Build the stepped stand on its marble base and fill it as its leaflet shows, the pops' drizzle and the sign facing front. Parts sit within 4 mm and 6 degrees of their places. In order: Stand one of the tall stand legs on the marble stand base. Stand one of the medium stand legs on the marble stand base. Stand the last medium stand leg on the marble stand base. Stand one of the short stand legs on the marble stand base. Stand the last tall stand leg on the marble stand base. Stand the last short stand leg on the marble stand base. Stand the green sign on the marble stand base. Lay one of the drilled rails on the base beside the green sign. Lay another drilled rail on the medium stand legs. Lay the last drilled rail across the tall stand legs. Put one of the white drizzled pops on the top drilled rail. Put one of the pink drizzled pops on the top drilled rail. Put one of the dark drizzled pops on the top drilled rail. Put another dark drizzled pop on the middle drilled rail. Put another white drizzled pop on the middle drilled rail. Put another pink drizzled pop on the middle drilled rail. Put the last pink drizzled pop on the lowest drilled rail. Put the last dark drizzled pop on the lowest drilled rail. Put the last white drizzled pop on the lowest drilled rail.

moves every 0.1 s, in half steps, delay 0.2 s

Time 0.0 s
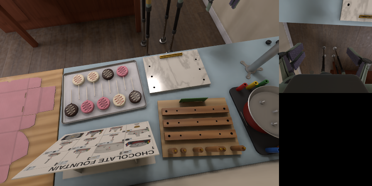C567 R599624419500600500402500481120e632587499

hold
B503500500
B510499499
B520497499
B531495498
B540494498
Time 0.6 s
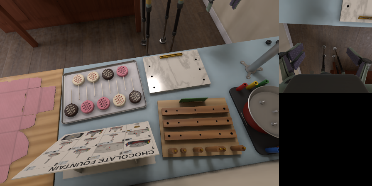C567 R599624415500600500402500481120e633587495

B548493497
B556491497
B562490496
B565490496
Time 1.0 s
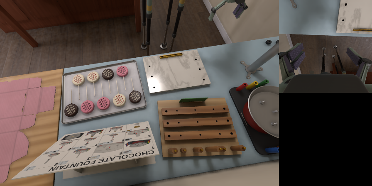C567 R598624395500600500402500482120e633587475

B567490496
B569490496
B570489496
B568490496
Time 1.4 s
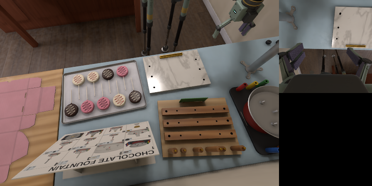C567 R597624365500600500401500483120e633587445

B563490497
B559491497
B553492497
B544494497
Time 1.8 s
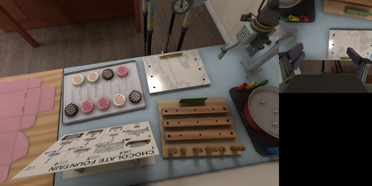C567 R596624337500600500401500484120e632587416

B534495498
B524496499
B515497499
hold
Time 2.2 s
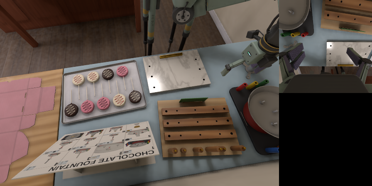C567 R595624321500600500401500485120e632587400

hold
hold
hold
hold
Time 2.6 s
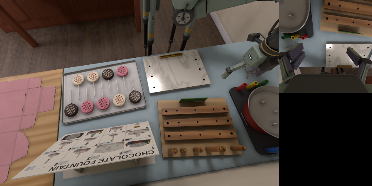C567 R595624320500600500401500485120e632587399

hold
R492498483498502500460
R486496459496506501460
R476500430494508501460
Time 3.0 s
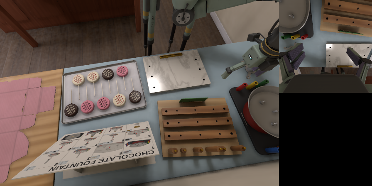C567 R595624319500600499401500485120e632587398

R467504408492510501460e473502425
R459510393490512501460e464502416
R457512384488514500460e459506411
R457514382488512498460e455512410
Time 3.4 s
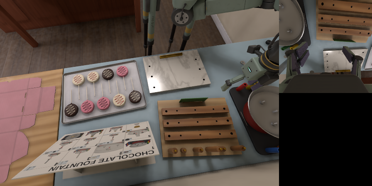C567 R588624300499600495400498492092e626587383

R457514382488512498460e448514413
R457516382486512498463e444518417
R457516382486512500500e437520418
R460516389488512500500e436520428
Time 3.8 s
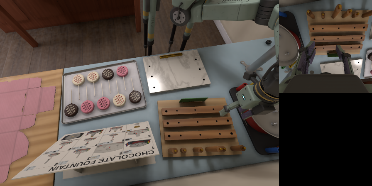C567 R579627276498599488400499502055e615590363

R465518398488512498500e435518434
R471518421490508499500
R482516447492506499500
R492508473
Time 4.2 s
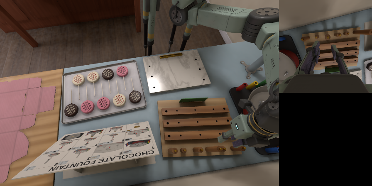C567 R572631255497598482400499510036e602594349

R498504490
hold
hold
R500516500
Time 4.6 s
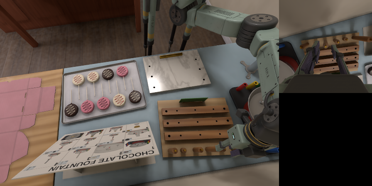C567 R570632252497598480401500511036e599596347

R500536500
R500554498
R498560498e514522502
R498556498
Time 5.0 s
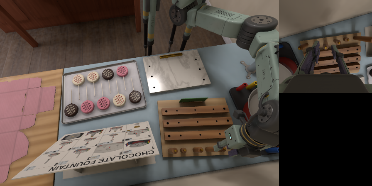C567 R570639252497598480401500511036e602599347

R500542500
R500524500
hold
hold
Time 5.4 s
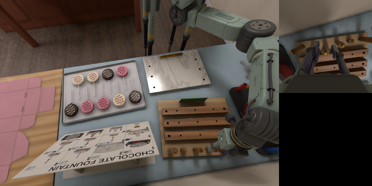C567 R570648251497598480401500511036e603602347

R500498500500500500464
hold
R500500500
hold
hold
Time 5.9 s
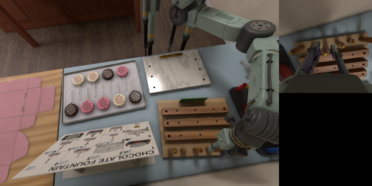C567 R570648251497598480401500511024e603603347

hold
hold
hold
R500472500
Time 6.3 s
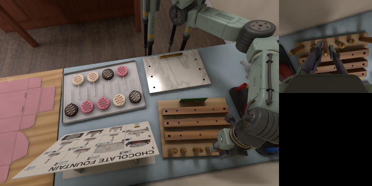C567 R570648251497598480401500511020e604603347

R501442504
R503422523
R507422550e523454536
R514434585e553454565
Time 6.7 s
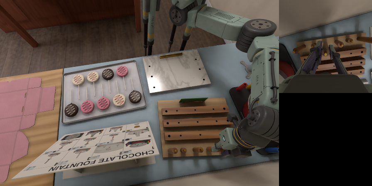C567 R570640252497598479401500511020e603599348

R517450614500500500500e573462584
R517472628e580496585
R518480634e578510586
R520488634
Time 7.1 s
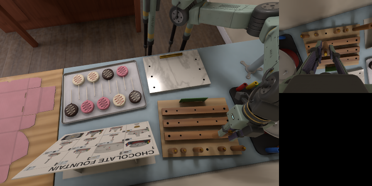C567 R573627271498597478401501511020e617592364

R520492634
R520500636e554506601
R520504638e549508606
R518510636e542506615
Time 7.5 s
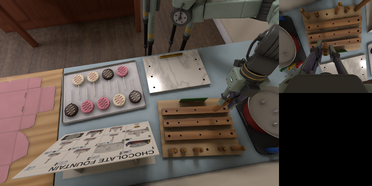C567 R577625299498597478401500511020e631594385

R517518630e533510616
R516532622e528526609
R514544607e522540594
R510550570e515540563
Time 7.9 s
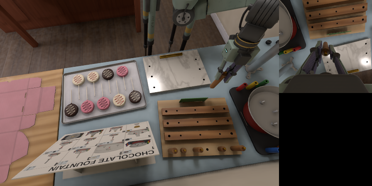C567 R581628327498597478401501511020e638597409

R505548535e509530534
R502534512
R501522504
hold
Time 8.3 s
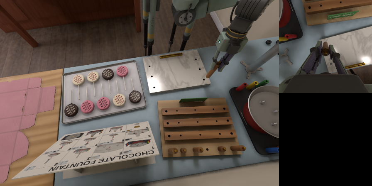C567 R583638340498598479401500511020e641604419

hold
R498500500
hold
R500502500
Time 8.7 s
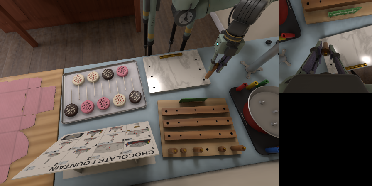C567 R583639340498598479401500511020e641604419

R501510504
R501520508
R499522506498500500500
R500520502
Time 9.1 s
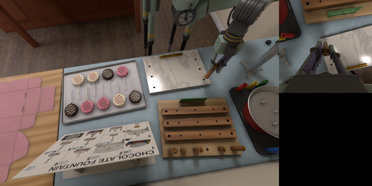C567 R583641340498598479401500511020e641606420

R500526500
R498530500
R498522500
hold
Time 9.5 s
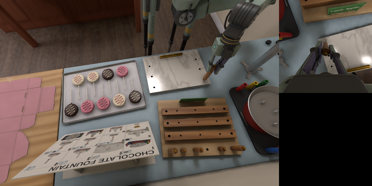C567 R583646341498598478401500511020e642609420

hold
R500502500500500502515
hold
hold
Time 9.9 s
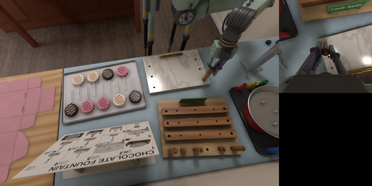C567 R583648341498598478401500511020e642609420

hold
hold
hold
hold
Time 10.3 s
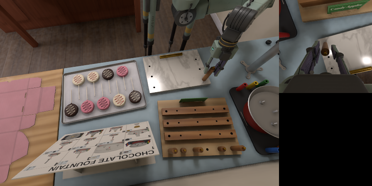C567 R583648341497598478401500511036e642610421

hold
R500484500
R501470496
R503470478500498498500e495472481
R507484454502496498500e493470463
R514490421502492500500
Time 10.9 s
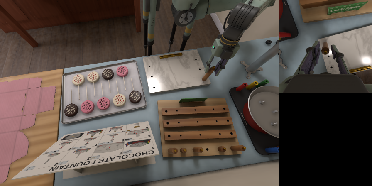C567 R583644340497598478401500511036e642607419

R518492395500490500500
R520494382500490500500e483482411
R520496378498490500500e479484412
R523496372498490500500e473488407
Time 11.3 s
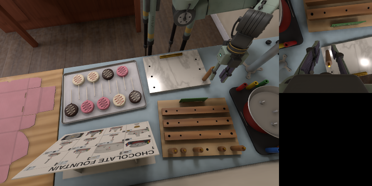C567 R586642323499598480400500505036e639603403

R523496372498488500500e467492406
R523498372498488498500e461494407
R523498370498488498500e455498406
R521498372498490500500e449498408
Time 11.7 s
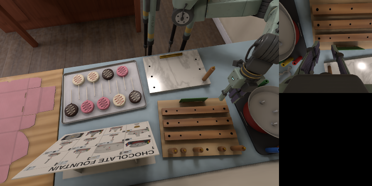C567 R591641296500598480400499497036e632601383

R521500370496490499500e441500406
R522502378496490497500
R520504390496490497500
R515506413498492498500
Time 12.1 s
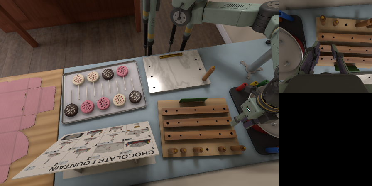C567 R595641269501598480400499490036e620601363

R511508441498494498500
R506506471
hold
R500502498
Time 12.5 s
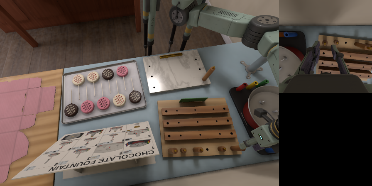C567 R598642253503598481401500485036e609603352

hold
R500504500498500500500
R500518500
R502534498e508512501
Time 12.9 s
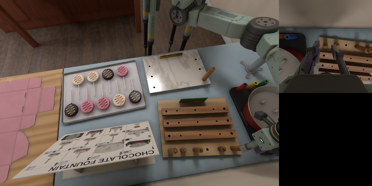C567 R598642253503598480401500485036e610603352

R502552498e512518504
R500558498e513524506
R500554500
R500542500
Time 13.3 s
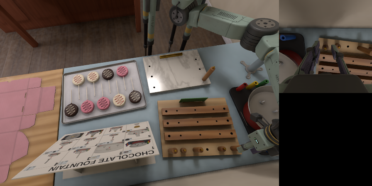C567 R598650252503598479401500485036e612607353

R500524500
hold
hold
R502498500500500500464
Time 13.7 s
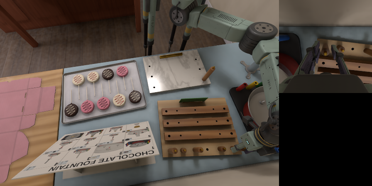C567 R598658252503598479401500485036e613610353

hold
R500500500
hold
hold
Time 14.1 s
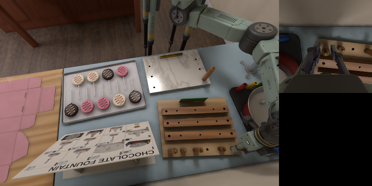C567 R598658252503598479401500485028e613610353

hold
hold
hold
R500472500
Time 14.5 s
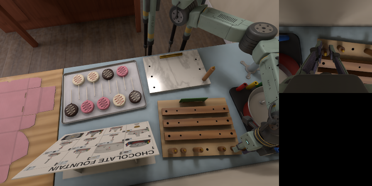C567 R598658252503598479401500485020e613610353

R497442504
R485426516e497460510
R468434536e507458519
R445444559e521460535
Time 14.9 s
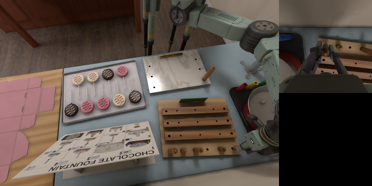C567 R597648254503598479401500485020e612606354

R425454582
R415468593
R411478596e524476540
R411486596e517476533
